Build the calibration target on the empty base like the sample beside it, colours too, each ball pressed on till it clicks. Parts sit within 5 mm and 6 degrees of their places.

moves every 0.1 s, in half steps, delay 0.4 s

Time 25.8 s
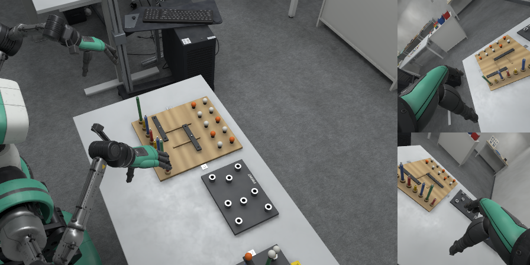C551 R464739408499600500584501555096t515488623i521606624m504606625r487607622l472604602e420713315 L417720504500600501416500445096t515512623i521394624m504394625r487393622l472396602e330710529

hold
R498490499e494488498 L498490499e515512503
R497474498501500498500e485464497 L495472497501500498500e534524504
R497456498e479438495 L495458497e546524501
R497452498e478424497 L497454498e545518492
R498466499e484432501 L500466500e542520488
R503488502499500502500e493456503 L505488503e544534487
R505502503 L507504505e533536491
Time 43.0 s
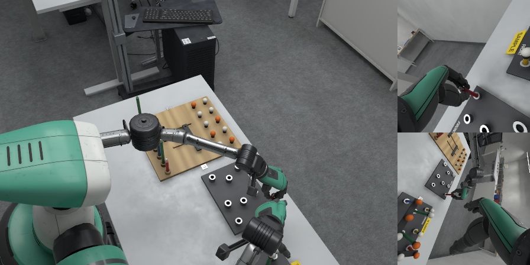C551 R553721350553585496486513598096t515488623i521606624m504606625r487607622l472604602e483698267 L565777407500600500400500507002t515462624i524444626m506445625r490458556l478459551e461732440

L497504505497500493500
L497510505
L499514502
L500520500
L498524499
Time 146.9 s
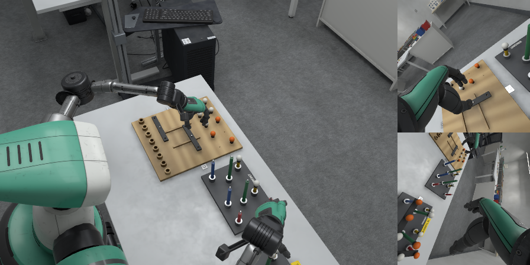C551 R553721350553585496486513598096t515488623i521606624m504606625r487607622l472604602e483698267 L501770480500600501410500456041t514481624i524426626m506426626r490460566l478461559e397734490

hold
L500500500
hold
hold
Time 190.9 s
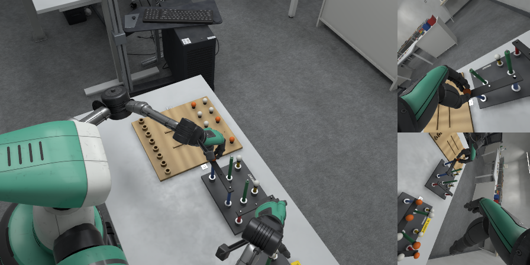C551 R553721350553585496486513598096t515488623i521606624m504606625r487607622l472604602e483698267 L517762438501600501419501441009t515466624i524443626m506441626r490459558l479460553e433738477

hold
hold
hold
L502518504t502486496i498506498m500506498
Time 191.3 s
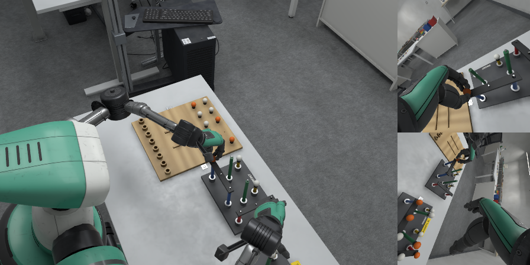C551 R553721349553585496486513598096t515488623i521606624m504606625r487607622l472604602e483698267 L516763438502600501419502441009t515466624i525444625m506441625r490458556l478459551e433739477

L504502505t501500500i500501500m500501500
L505500506t500501500i500499500m500499500
Lt500501500i500498500m500498500
Lt500501500i500497500m500497500
L498498499t500502500i500497500m500497500
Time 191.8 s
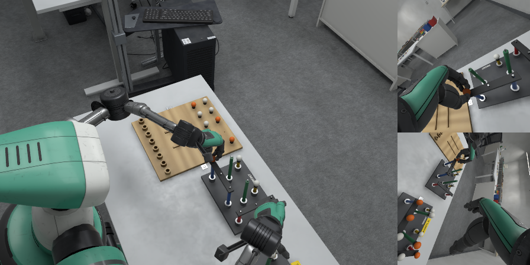C551 R553721349553585496486513598096t515488623i521606624m504606625r487607622l472604602e483698267 L516763438502600501419502441009t514466624i525444625m506441625r490458556l478458551e433739477

L500480500t500509500i500489500m500491500r500500503l501502502e503484500
L500456503t501513500i499485500m500488500r500501504l501503503e506474499
L499440522500498500500t501509500i499488500r500503504l500502505e498470503
L496442544i499495500r500502505
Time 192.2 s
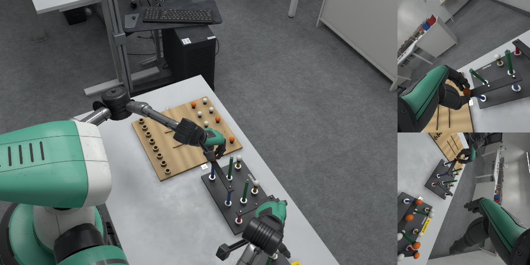C551 R553721350553585496486513598096t515488623i521606624m504606625r487607622l472604602e483698267 L517762439500600501419500441013t514468624i525441626m506439625r490458556l478458551e433738477

L496466575500496500500i499499500m501499500r500500504l500500502
L494498596500494500500r500500504l501500502
L495514609500494500500
L495516611500494500500r500500502
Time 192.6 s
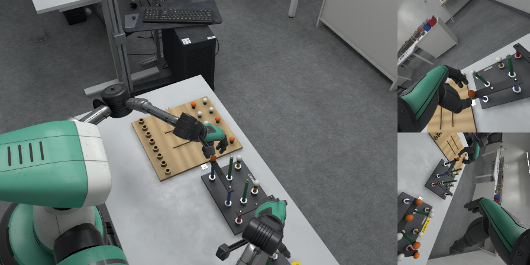C551 R554721350553585496486513598096t515488623i521606624m504606625r487607622l472604602e483698267 L517755440500600501419500441037t515479624i525427626m506428625r490459560l479461554e434735477

L495514609500494500500l500500502e452502523
L493514607501494498500e456500521
L493514607501494498500e461500517
L495516609e466502513
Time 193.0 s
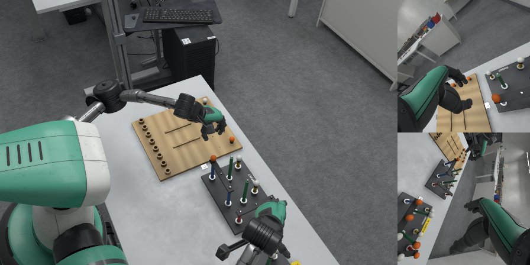C551 R553721350553585496486513598096t515488623i521606624m504606625r487607622l472604602e483697267 L516752455500600500421500438038t515480624i524427626m507427625r490460564l479461557e426734482

L495514609500494500500
L495514609500494500500
L495514609501494498500
L495516609501494498500
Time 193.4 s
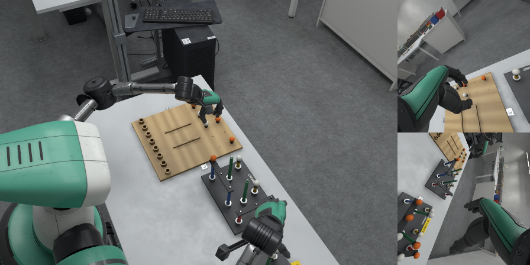C551 R553721350553585496486513598096t515488623i521606624m504606625r487607622l472604602e483698267 L514755479500600500424500435038t515480624i524427626m507427625r490460566l479461559e417734486

L493516607503494500500
L493516607503494500500
L493518607501494498500
L494526603500492500500
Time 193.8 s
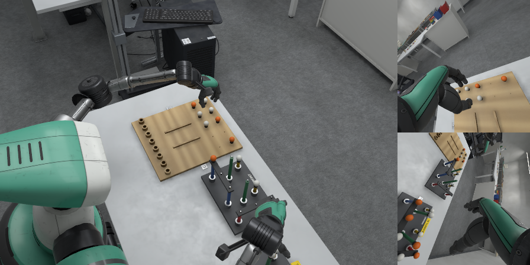C551 R553721350553585496486513598096t515488623i521606624m504606625r487607622l472604602e483698267 L513758499500600500426499433038t515480624i524427626m507427625r490460566l479461559e413735487

L497550584e517504493
L499574560e512514494
L499594533e501528496
L499598512e495534497
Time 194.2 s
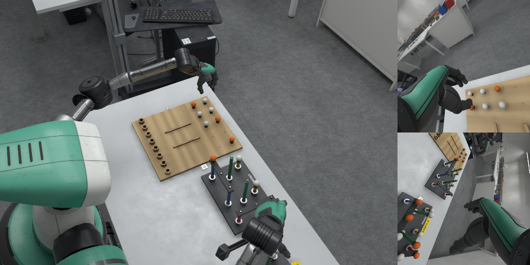C551 R553721350553585496486513598096t515488623i521606624m504606625r487607622l472604602e483698267 L512762524500600500429500430038t515480624i524427626m507427625r490460566l479461559e414735487

L500584500
L498558499
L498528499
hold
